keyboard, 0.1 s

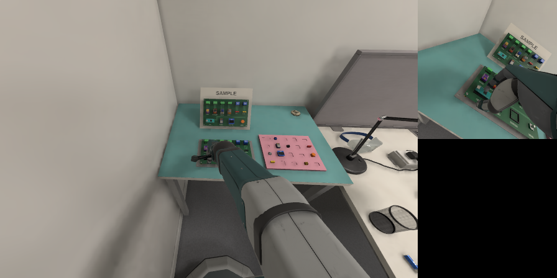R 0 554 364, -17 98 1, 4 0 100, 15, tips 15 26 125, 16 67 125, 6 43 74. Base. Head 83 49. Camera 605, 0 76 65, 100 0 0

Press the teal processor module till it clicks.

-
